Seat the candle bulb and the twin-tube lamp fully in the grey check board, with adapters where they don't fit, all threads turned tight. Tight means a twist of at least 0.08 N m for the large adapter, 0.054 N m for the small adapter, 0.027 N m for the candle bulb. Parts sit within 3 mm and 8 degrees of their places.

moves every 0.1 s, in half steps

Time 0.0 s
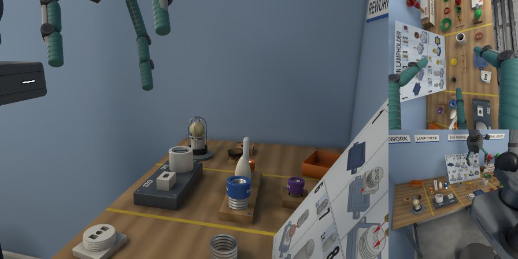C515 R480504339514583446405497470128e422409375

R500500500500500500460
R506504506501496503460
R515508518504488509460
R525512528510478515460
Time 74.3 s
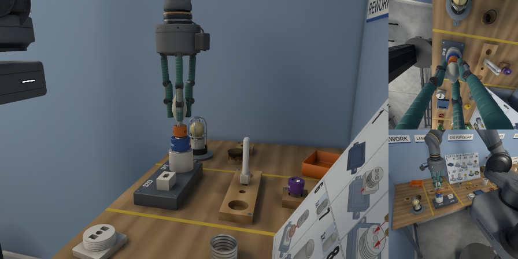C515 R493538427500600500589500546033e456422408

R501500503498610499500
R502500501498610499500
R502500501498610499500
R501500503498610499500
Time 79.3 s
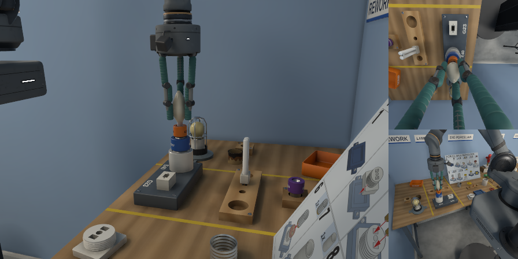C515 R493538427500600500408500461033e455424405

R500502500498600499500
R500502500497610501500e500504500
R499500502499610502500
R499500502500610500500
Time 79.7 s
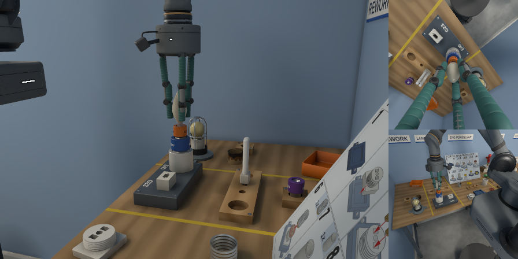C515 R493538427500600500407500538033e455424405

R499500502498610499500
R499500502498612499500
R499500502500612500500
R499500502500610500500
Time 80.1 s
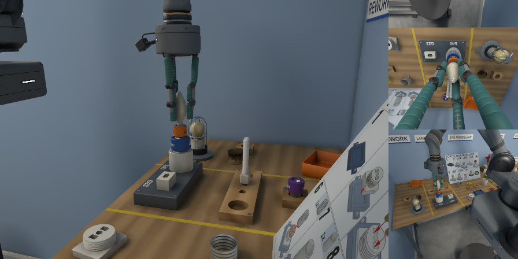C515 R493538427500600500467500594032e455424406

R499500502500610500500
R499500502497610501500
R499500502497610501500
R501500503498610499500
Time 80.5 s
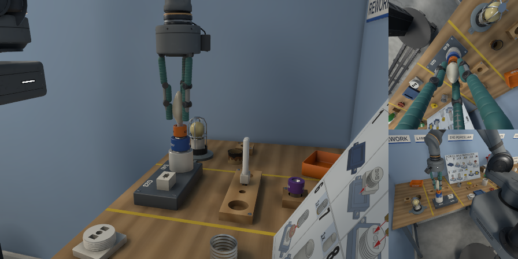C515 R493538427500600499547501588032e456423407

R501500503501610498500
R501500503498610499500
R501500503498610499500
R502500501498612499500
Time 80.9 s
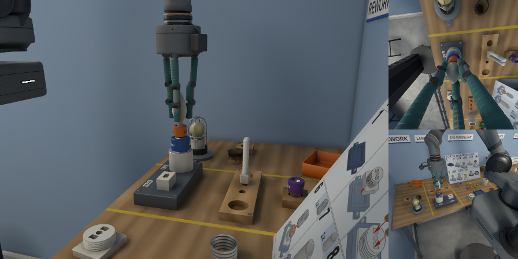C515 R493538427500600500597500524032e456422408

R502500501498612499500
R502500501498610499500
R502500501498610499500e500500500
R500502500498610499500
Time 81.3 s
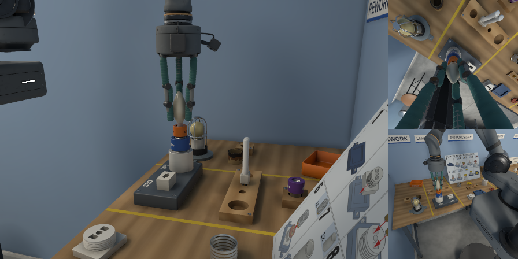C515 R493538427500600500583500444032e456422409

R500500500498586499500
R502500501498542499500
hold
R500500500
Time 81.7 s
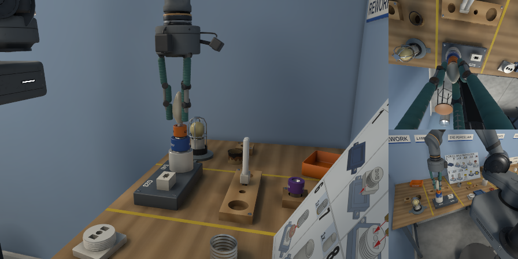C515 R493538427500600500554500416032e456422409

hold
R500500500500498500511
hold
hold
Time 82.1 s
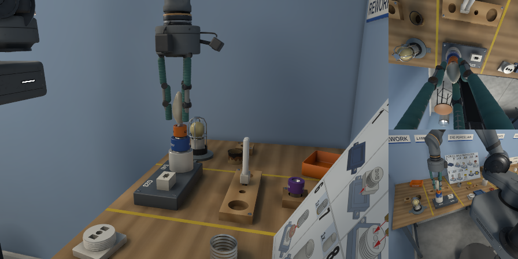C515 R493538427500600500555500417039e456422409

hold
R500500500500476500500
R500500500502432501500
R500500500502400501500
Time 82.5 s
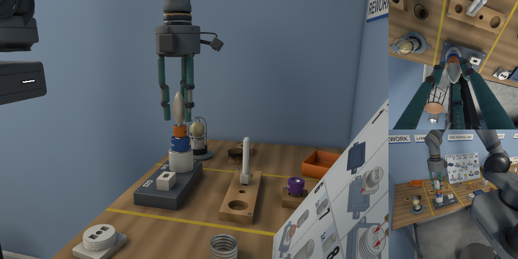C515 R493538427500600500573500432044e456422409

R500500500502390501500
R500500500500388500500
R500500500500390500500
R500500500502390501500
